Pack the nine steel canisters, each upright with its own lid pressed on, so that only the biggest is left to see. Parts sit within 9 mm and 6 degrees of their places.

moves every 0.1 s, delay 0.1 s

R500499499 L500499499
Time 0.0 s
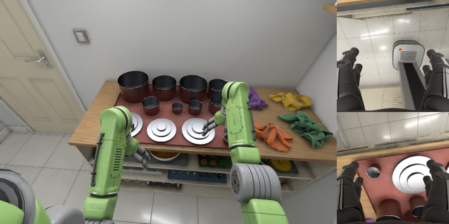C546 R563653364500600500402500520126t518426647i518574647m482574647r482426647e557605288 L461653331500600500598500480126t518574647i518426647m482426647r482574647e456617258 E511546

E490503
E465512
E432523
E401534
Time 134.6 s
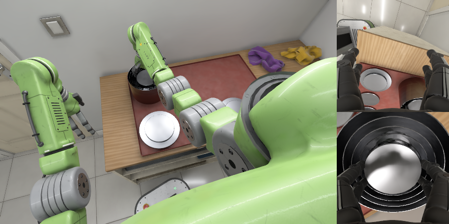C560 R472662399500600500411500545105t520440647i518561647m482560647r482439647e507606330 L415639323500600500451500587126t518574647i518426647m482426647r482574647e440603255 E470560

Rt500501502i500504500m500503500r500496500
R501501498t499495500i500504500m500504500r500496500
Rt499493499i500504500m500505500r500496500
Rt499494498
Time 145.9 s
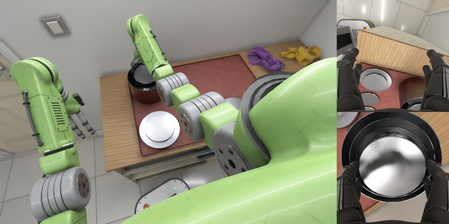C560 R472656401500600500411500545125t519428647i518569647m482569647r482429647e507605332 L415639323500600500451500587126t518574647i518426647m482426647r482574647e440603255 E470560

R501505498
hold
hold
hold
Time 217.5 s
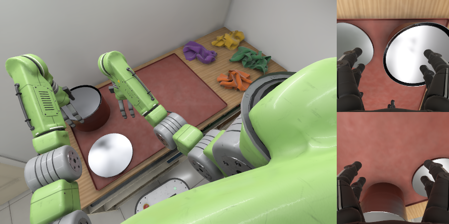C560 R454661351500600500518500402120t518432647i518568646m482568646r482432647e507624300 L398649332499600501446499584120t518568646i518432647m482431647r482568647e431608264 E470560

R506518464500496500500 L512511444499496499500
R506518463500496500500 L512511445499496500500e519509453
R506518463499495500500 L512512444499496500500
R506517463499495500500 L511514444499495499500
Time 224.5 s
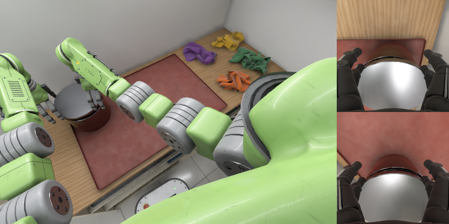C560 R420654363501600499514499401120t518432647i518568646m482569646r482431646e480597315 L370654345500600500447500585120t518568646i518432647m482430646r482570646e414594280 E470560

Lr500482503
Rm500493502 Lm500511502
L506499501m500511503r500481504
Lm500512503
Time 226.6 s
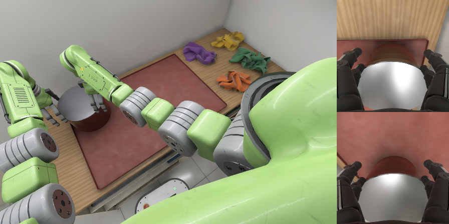C560 R420660362501600501514501401120t518432647i518568646m482569647r482431646e481601314 L371660344500600502447498585120t518568646i518432647m482431646r482569647e415598278 E470560

R499499498
L506499500m500516503
Rm500490502
Lm500517503
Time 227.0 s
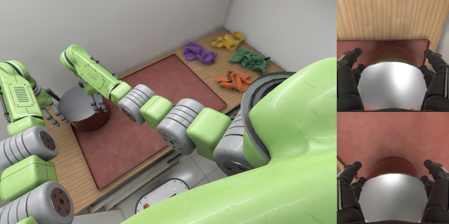C560 R420660362502600500514500401120t518432647i518568646m482569647r482432646e481600314 L371660344500600501447499585120t518568647i518432647m482431646r482568647e414597279 E470560

hold
Rm500490502
R500497498 L505499500
R503497499 L502499499
R505497500m500490502 L500498498
R507497501 L498497498
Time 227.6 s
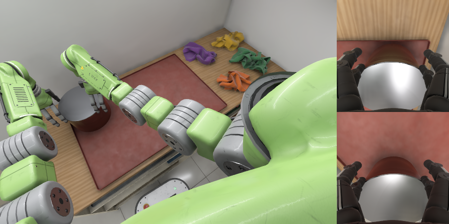C560 R421660362501600500513500401120t518432647i518568646m482567647r482434647e481601314 L370660344501600501447499585120t518568647i518432647m482434647r482563648e414597279 E470560

R508496501 L497495497m500514503r500486502
R508493502r500506501 L496493497m500511503r500490501
R509490502m500497501r500502500 L498489498m500507502r500495500
R510490501m500501500r500494499 L502486499m500501501r500502500
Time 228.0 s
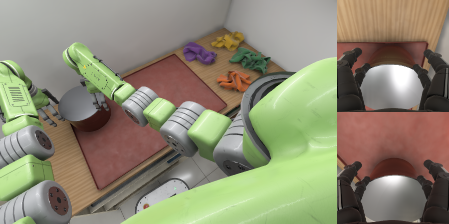C560 R423658363501600501514500401120t518432647i518568646m482560648r482442649e483602314 L369659343501600501447500585120t518568647i518432647m482444649r482552650e413596279 E470560

R517490503m500507499r500491498 L511486504m500494499r500512498
R528492507m500508498r500491498 L524490512m500489497r500515497
R537495509 L534494518m500489497r500512497
R541498510 L539498521m500492498r500507498
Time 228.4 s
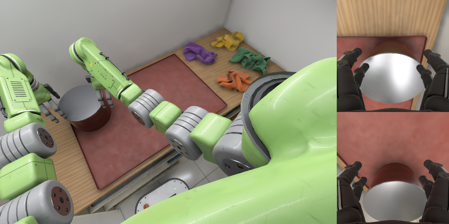C560 R433655366501600501514501401120t518432647i518568646m482567647r482433647e490607314 L377654348501600501447500585120t518568647i518432647m482436648r482565647e417595281 E470560

R541500510 L539500521
R539500510 L537500520r500502500
R531499508 L529500516
R521499505 L520500510
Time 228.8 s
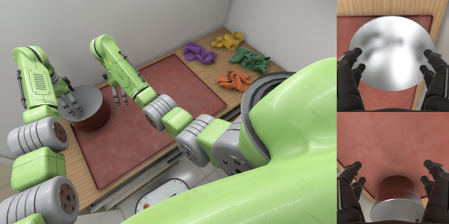C560 R447655370500600501514501401120t518432647i518568646m482568646r482432647e496612314 L390654356501600501447500585120t518568646i518432647m482433647r482568647e421594285 E470560

R511499501 L511499504
L504499500
hold
L501499498
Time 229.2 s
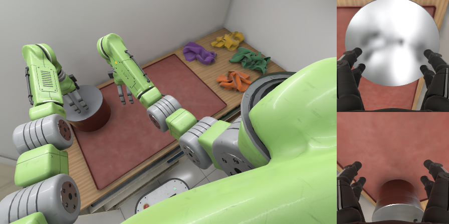C560 R451655371501600500514500401120t518432647i518568646m482568646r482432647e500613314 L394655359501600501447500585120t518568646i518432647m482432647r482568647e424594287 E470560

R501499499
hold
hold
hold
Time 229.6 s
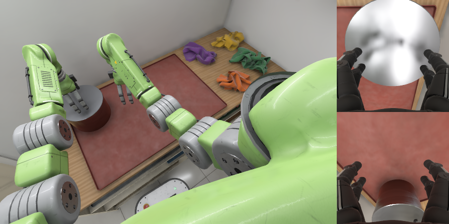C560 R451655371501600500514500401120t518432647i518568646m482568646r482432647e500613314 L394655359501600501447500585120t518568646i518432647m482432647r482568647e424594286 E470560

hold
L501499497
R501498498
hold
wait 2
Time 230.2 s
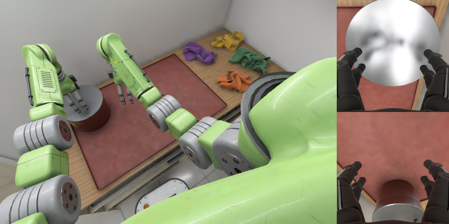C560 R451655371501600500514500401120t518432647i518568646m482568646r482432647e500613314 L394655358501600501447500585120t518568646i518432647m482432647r482568647e424594286 E470560

L501501499499500501500
L501504499
L501505499499500501500
L501506499
L502507498
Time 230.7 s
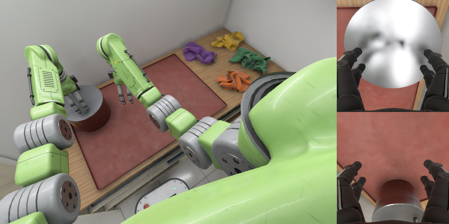C560 R451655371501600500514500401120t518432647i518568646m482568646r482432647e500613314 L394657358500600499447500585120t518568646i518432647m482432647r482568647e424594287 E470560

L502509497
L501509497
L502512496
R500500500 L502515495
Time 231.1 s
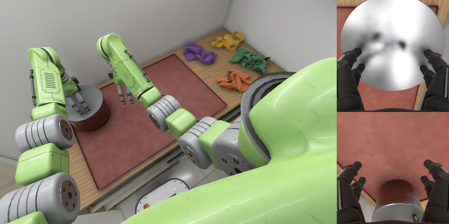C560 R451655371501600501514500401120t518432647i518568646m482568646r482432647e499613314 L394658359500600500447500585120t518568646i518432646m482432647r482568647e424595288 E470560

L502518495
L502518495
L502518495
hold
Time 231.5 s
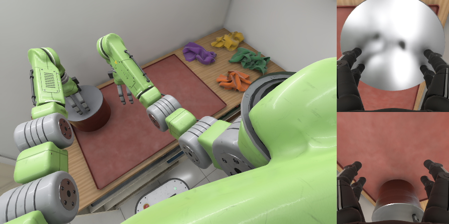C560 R451655372501600501514500401120t518432647i518568646m482568646r482432647e499613315 L393659360500600500447500585121t518568646i518431646m482431646r482568646e423594289 E470560

Lt500501500
L502517495
L502512496i500501501
L501505497
L501491498
L500477496r500499500
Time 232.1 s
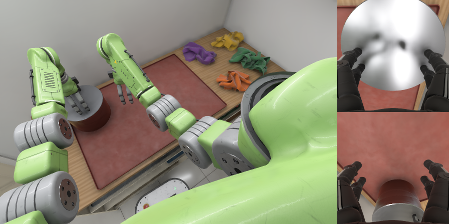C560 R451655371501600500514500401120t518432647i518568646m482568646r482432647e499613314 L394658358500600499447501585121t518569646i518432647m482432647r482569647e424594288 E470560

L496471484
L492478469t500499500
L489490460
L487497457
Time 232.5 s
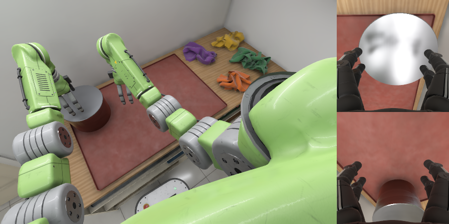C560 R451654371501600500514500401120t518432647i518568646m482568646r482432647e500613314 L390649348499600500447499585120t518568646i518432647m482432647r482568646e424598279 E470560

L487501457
L486502459
L487502460
L488502463
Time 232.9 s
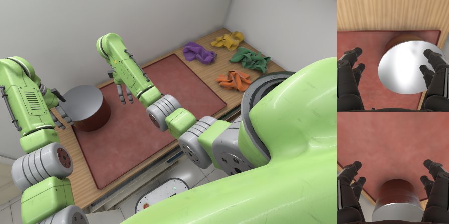C560 R451655371501600500514500401120t518432647i518568646m482568646r482432647e500613314 L385649332500600500447499585120t518568646i518432647m482432647r482568646e425604267 E470560

L492501471
L496500481
L498500490
hold
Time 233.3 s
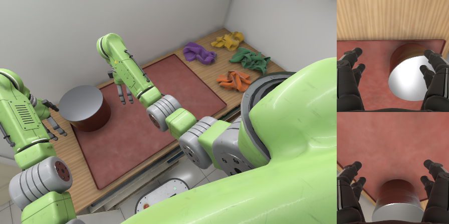C560 R451655371501600500514500401120t518432647i518568646m482568646r482432647e500613315 L382650323500600500447500585120t518568646i518432647m482432647r482568646e425605262 E470560

hold
hold
hold
hold
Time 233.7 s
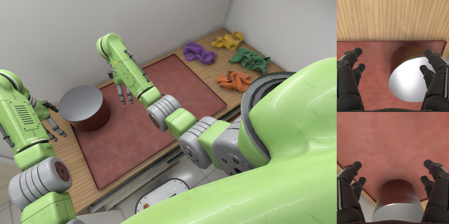C560 R451655371501600500514500401120t518432647i518568646m482568646r482432647e500613314 L382650323500600499447500585120t518568646i518432647m482432647r482568646e425605261 E470560

L501499499
hold
hold
hold
hold
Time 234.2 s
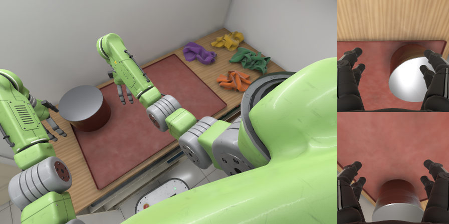C560 R451655371501600500514500401120t518432647i518568646m482568646r482432647e500613314 L382650323500600499447500585120t518568646i518432647m482432647r482568646e425605261 E470560

hold
hold
hold
hold
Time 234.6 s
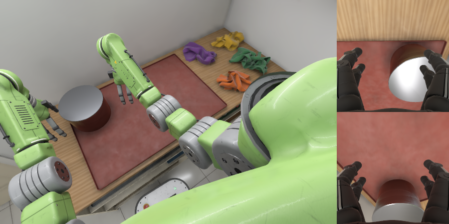C560 R451655371501600500514500401120t518432647i518568646m482568646r482432647e500613314 L382650323500600499447500585120t518568646i518432647m482432647r482568646e425605261 E470560

L501499499
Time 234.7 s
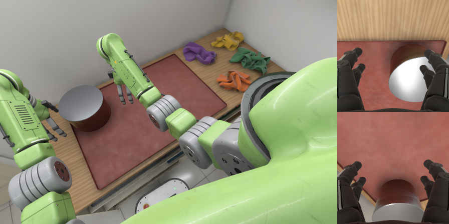C560 R451655371501600500514500401120t518432647i518568646m482568646r482432647e500613314 L382650323500600500447500585120t518568646i518432647m482432647r482568646e425605261 E470560

done
